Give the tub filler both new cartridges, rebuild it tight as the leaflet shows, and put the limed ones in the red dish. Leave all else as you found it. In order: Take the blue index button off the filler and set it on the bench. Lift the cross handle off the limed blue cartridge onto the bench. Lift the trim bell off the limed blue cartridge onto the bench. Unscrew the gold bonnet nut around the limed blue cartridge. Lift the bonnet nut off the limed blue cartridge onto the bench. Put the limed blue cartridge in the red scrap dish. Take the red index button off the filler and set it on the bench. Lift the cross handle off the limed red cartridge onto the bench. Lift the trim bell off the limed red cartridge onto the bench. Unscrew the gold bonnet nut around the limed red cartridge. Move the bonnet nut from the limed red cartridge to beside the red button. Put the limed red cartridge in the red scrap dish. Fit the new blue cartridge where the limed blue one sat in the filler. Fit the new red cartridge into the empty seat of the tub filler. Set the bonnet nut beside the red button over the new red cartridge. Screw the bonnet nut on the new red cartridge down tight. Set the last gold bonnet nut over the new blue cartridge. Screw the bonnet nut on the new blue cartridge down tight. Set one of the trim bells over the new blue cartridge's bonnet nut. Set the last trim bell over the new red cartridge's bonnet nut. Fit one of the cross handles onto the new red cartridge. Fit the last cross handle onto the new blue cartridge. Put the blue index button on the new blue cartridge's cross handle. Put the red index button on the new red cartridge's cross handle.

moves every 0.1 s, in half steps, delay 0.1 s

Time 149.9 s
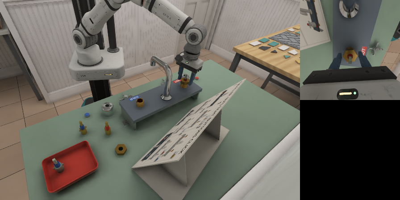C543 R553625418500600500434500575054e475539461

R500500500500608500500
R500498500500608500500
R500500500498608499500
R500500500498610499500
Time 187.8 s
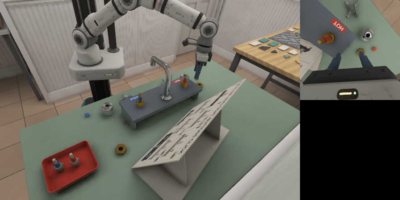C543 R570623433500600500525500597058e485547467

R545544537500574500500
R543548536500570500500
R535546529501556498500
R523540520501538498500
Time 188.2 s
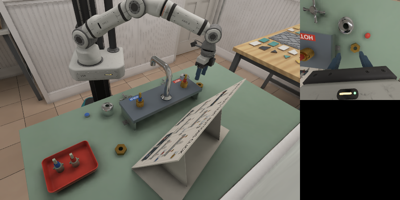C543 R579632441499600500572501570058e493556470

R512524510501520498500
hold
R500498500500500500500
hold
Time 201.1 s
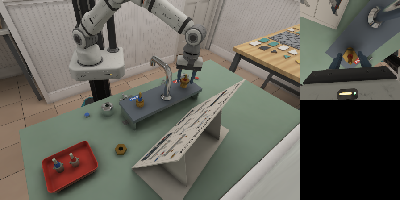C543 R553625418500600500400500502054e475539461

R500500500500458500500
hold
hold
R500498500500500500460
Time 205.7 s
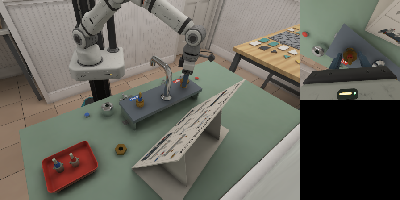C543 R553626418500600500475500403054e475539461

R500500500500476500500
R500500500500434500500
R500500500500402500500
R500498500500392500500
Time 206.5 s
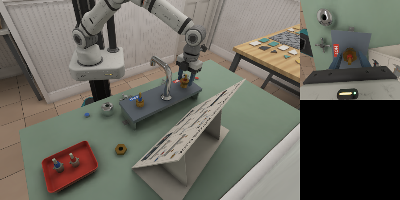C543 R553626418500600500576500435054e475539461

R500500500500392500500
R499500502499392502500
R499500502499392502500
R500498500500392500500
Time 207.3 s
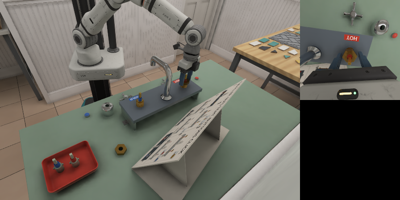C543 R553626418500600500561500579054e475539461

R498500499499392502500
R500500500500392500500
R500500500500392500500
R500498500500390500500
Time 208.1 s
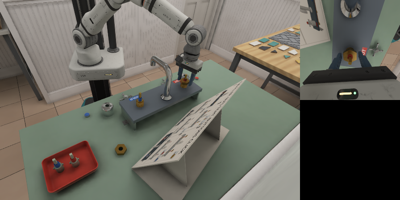C543 R553626418500600500419500558054e475539461

R500498500500392500500
R500500500500390500500
R500500500500414500500
R500500500500458500500
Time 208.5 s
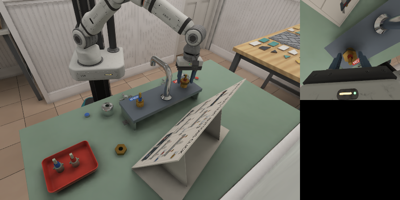C543 R553626418500600500401500483054e475539461

hold
hold
R498498499500500500460
R498498499500500500460
R500500500500502500460
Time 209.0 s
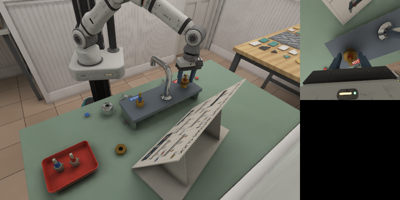C543 R553626418500600500404500473054e475539461

R500500500500502500460
R499500502500500500460
hold
R499500502500524500500
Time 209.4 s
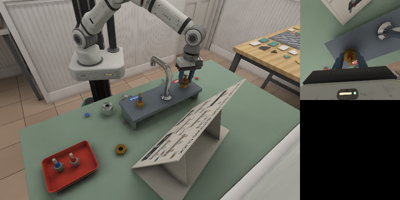C543 R553626418500600500404500473040e475539461

R499500502500566500500
R499500502500598500500
R500500500500608500500
R500500500500608500500
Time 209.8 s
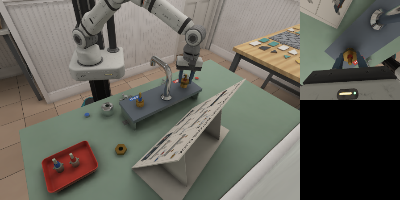C543 R553626418500600500401500514040e475539461

R500500500500608500500
R502500501500610500500
R502500501500610500500
R502500501500608500500
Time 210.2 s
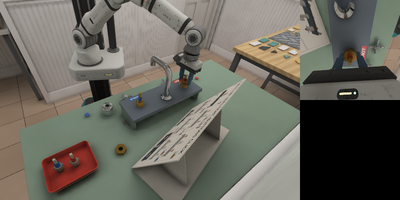C543 R552626418500600500442500581040e475539461

R502500501498608499500
R502500501498610499500
R502500501498610499500
R502500501498608499500
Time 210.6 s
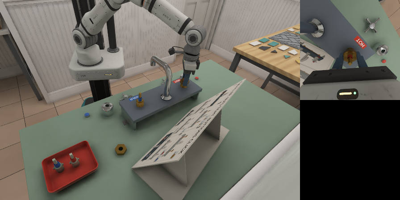C543 R552626418500600500519500598040e475539461

R502500501498608499500
R500500500498610499500
R500500500498610499500
R500500500498608499500
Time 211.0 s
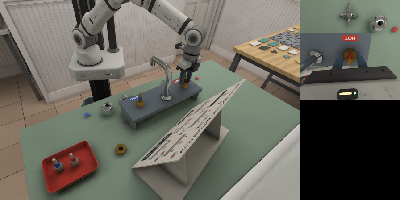C543 R552626418500600501584500555040e475539461

R500500500498608499500
R500500500498610499500
R500500500498610499500
R500500500498608499500
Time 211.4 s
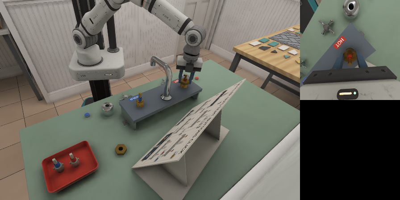C543 R553626418500600501597500477040e475539461

R500500500498608501500
R500500500498610501500
R500500500498610499500
R500500500498608499500
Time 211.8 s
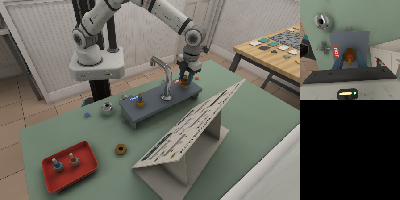C543 R553626418500600501551500414040e475539461

R500500500498608499500
R500500500498586499500
R500500500498542499500
hold
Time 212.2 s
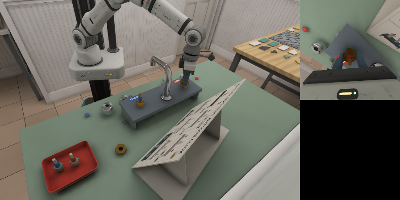C543 R553626418500600500480500402040e475539461

hold
R500500500499500502514
hold
R500500500498500499500
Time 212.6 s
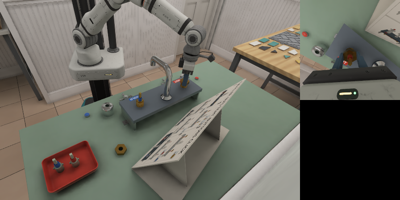C543 R553626418500600501475501403041e475539461

hold
R500498500500494500500
R500500500500458500500
R500500500500420500500
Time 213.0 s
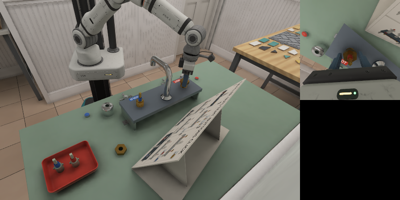C543 R553626418500600500477500403054e475539461

R498500499500400500500
R500500500500398500500
R500500500500398500500
R499498502499398502500
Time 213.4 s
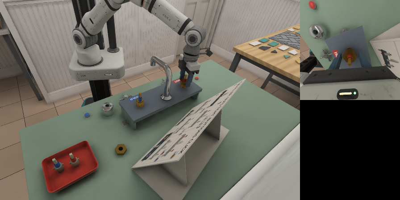C543 R553626418500600500542500409054e475539461

R500500500499396502500
R500500500500396500500
R500500500500398500500
R498498499500398500500
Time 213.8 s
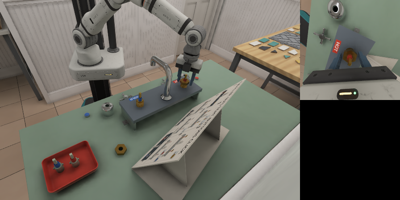C543 R553626418500600500593500463054e475539461

R500500500501398502500
R500500500501398502500
R500500500500396500500
R500498500500396500500
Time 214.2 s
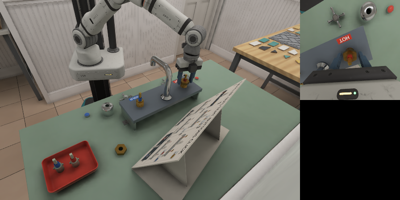C543 R553626418500600500593500537054e475539461

R500498500500398500500
R499500502500398500500
R499500502500398500500
R500500500500398500500
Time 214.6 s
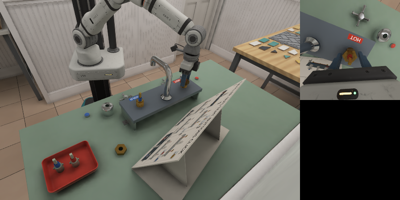C543 R553626418500600500541500591054e475539461

R500500500499396502500
R498500499499396502500
R500498500500398500500
R500500500500406500500
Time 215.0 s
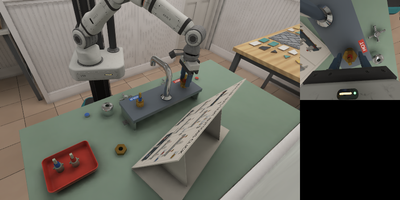C543 R553626418500600500467500594054e475539461

R500500500500440500500
R500500500500476500500
R500500500500496500500
R500500500500500500460
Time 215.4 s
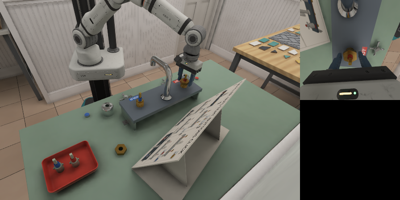C543 R553626418500600500428500570054e475539461

R500498500500502500460
R500498500500502500460
R500500500500500500460
R500500500500500500460
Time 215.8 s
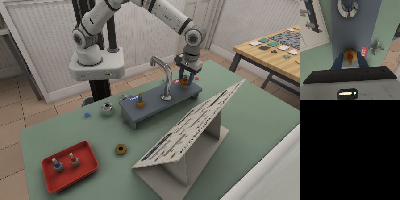C543 R553626418500600500429500570040e475539461

hold
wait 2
R500500500500544500500
R500500500500588500500
R500500500500606500500
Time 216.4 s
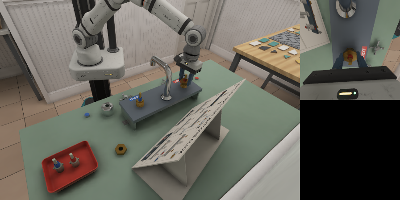C543 R553626418500600500438500578040e475539461

R500500500500608500500
R500500500498608499500
R500500500498608499500
R500500500498608499500
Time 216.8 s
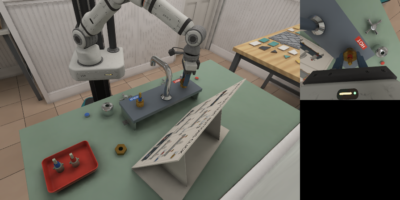C543 R553626418500600500512500599040e475539461

R500500500498610499500
R500500500498610499500
R500500500498608499500
R500500500498608499500
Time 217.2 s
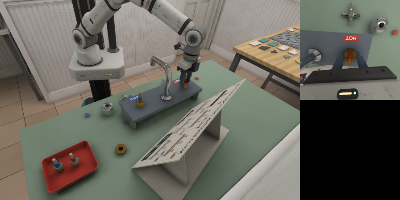C543 R553626418500600501580500560040e475539461

R500500500498602499500
R500500500498576499500
R500500500498550499500
R500500500498536499500
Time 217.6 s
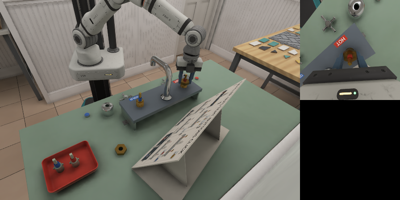C543 R553626418500600501600500494040e475539461

R500500500498532499500
R500500500498532499500
R500500500498532499500
R500500500498532499500
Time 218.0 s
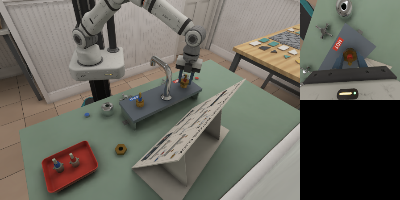C543 R553626418500600501595500469040e475539461

R500500500498530499500
R500500500498530499500
R500500500498532499500
R500500500498532499500
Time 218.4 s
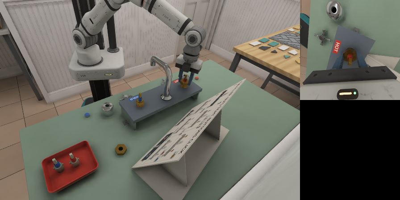C543 R553626418500600501586500448040e475539461

R500500500498532499500
R500500500498532499500
R500500500498532499500
R500500500498532499500
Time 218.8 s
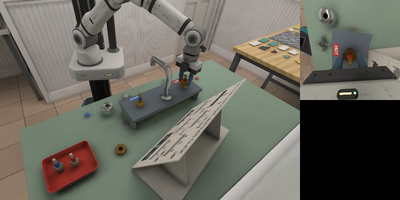C543 R553626418500600501571500429040e475539461

R500500500498532499500
R500500500498532499500
R500500500498532499500
R500500500498532499500
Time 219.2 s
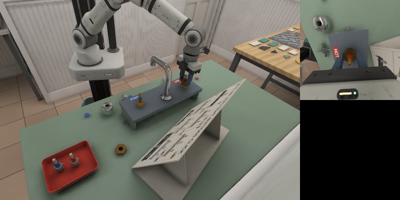C543 R553626418500600501554500416040e475539461

R500500500498532501500
R500500500498532499500
R500500500498532499500
R500500500500534500500
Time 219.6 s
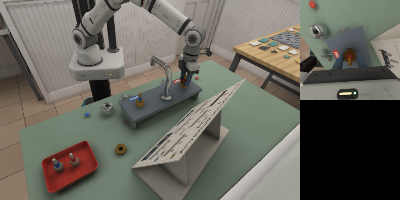C543 R552626418500600500531500405040e475539461

R500500500500534500500
R500500500500536500500
R500500500500536500500
R500500500500494500500
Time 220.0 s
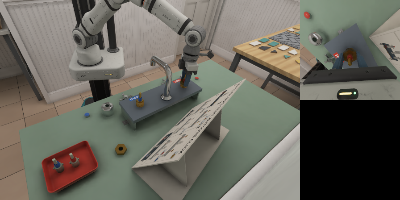C543 R553626418500600500510500400040e475539461

hold
hold
hold
hold
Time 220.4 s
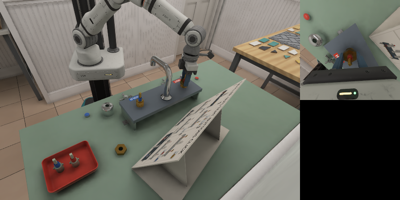C543 R553626418500600500510500401040e475539461

R500500500500496500519
hold
hold
hold
hold
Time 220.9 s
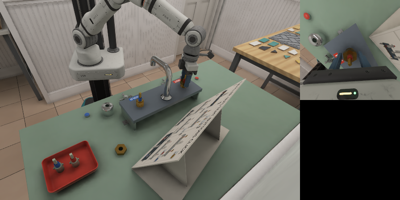C543 R553626418500600500511500401057e475539461

hold
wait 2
R500470500500496500500
R499442496500490500500
R498422479500482500500
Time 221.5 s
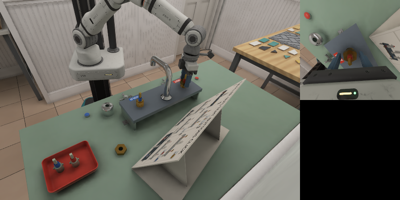C543 R553624418500600501513501401059e475539461

R494420456500474500500
R492434431500466500500
R486452414500460500500
R480476402500456500500
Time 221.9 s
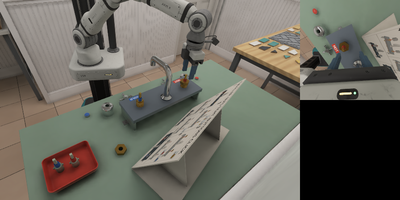C543 R552608410501600500531500405059e473539458

R475494396499454502500
R469506396499450502500
R466516400500448500500
R458522404500446500500
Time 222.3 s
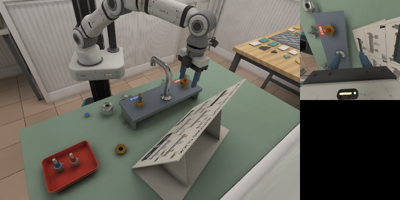C543 R547606388500600501562501421059e474549446

R455528409500444500500
R450532411500442500500
R445534414498442499500
R439538421498442499500
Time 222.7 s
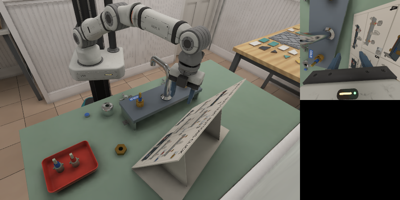C543 R537611368500600501588500453059e472560434

R434540428500442500500
R429540432500444500500
R425542437499446502500
R420542446499446502500
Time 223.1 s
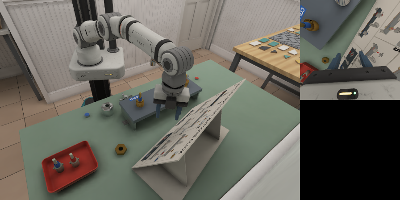C543 R523620352500600501600500493059e466565425

R416542453500448500500
R410542460498454499500
R407540468498458499500
R405538475500460500500
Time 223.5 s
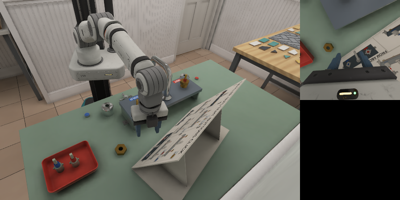C543 R505629341500600500595500530059e457563420

R408536480500466500500
R422528489499474502500
R443518495499484502500
R471510499500492500500
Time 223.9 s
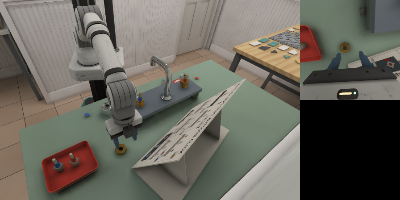C543 R486637336500600500585500553059e448557419

R490504499
hold
hold
hold
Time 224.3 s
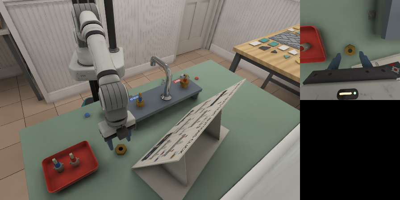C543 R483638336500600500583500556059e446556418

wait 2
R500524500
R500548500
R500558500
R499548502
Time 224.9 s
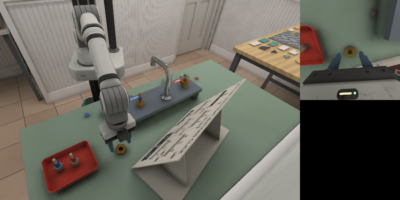C543 R483643336500600500583500556059e446558418

R499528502
hold
hold
R500498500500500500460
